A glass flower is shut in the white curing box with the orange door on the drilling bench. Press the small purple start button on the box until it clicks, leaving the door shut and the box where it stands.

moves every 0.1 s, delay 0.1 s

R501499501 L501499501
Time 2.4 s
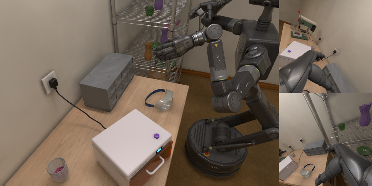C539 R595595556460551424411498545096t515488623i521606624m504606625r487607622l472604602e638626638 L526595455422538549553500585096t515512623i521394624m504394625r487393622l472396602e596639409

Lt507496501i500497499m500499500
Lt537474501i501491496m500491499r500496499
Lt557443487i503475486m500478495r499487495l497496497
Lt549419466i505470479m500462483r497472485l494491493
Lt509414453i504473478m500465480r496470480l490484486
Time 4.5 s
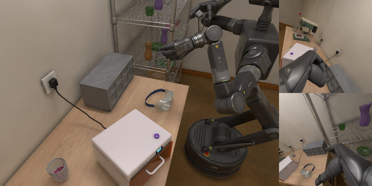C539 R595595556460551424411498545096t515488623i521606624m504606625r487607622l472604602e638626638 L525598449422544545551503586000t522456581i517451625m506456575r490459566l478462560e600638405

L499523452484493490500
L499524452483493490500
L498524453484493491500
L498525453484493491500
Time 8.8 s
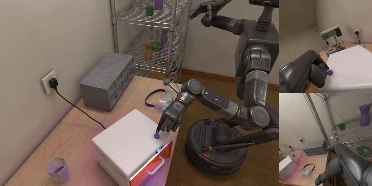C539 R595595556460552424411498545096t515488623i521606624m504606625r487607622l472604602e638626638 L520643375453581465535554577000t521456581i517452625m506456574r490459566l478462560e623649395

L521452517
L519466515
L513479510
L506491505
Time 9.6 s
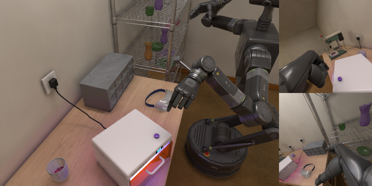C539 R595595556460551424411498545096t515488623i521606624m504606625r487607622l472604602e638626638 L529623382453581465536554577000t521456581i517452625m506456574r490459566l478462560e621642393

Lt500500508i499491503m500500504r500501501
Lt499507527i499478504m499497520r500502513l501501505
Lt496530542i501459503m498476542r499493537l500499526
Lt495553532i503454498m498452543r497456552l497475546
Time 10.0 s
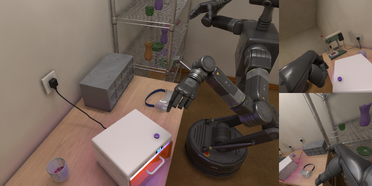C539 R595595556460551424411498545096t515488623i521606624m504606625r487607622l472604602e638626638 L529623382453581465535554577000t520457592i516442627m506457582r490461570l478462561e621642393

Lt496547514i502471497m499444527r498439540l491442538
Lt499525500i504483496m500462508r499450515l495442515
Lt499510498m500482500l498461495
Li502496499m500494499r500487498l501486495
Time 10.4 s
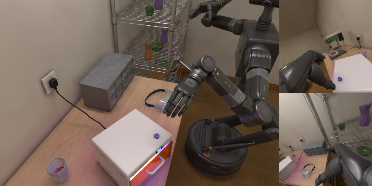C539 R595595556460551424411498545096t515488623i521606624m504606625r487607622l472604602e638626638 L529623382453581465536554577094t515508624i519398625m504400626r488406624l471412609e621642393

Ll501494497
Ll500497498
Ll500498499
hold
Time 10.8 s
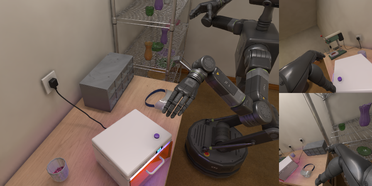C539 R595595556460551424411498545096t515488623i521606624m504606625r487607622l472604602e638626638 L529623382453581465535554577096t515512623i521394624m504394625r488393622l472397603e621642393

hold
hold
hold
hold
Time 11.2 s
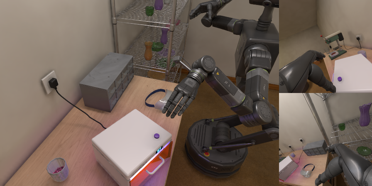C539 R595595556460551424411498545096t515488623i521606624m504606625r487607622l472604602e638626638 L529623382453581465535554577096t515512623i521394624m504394625r488393622l472396602e621642393

hold
hold
hold
hold
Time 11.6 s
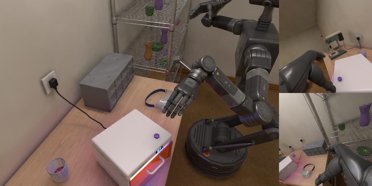C539 R595595556460551424411498545096t515488623i521606624m504606625r487607622l472604602e638626638 L529623382453581465535554577096t515512623i521394624m504394625r488393622l472396602e621642393

hold
hold
hold
hold
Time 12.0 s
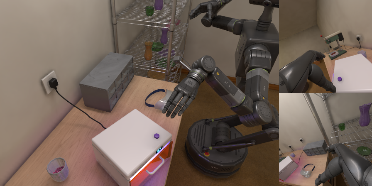C539 R595595556460551424411498545096t515488623i521606624m504606625r487607622l472604602e638626638 L529623382453581465535554577096t515512623i521394624m504394625r488393622l472396602e621642393

done
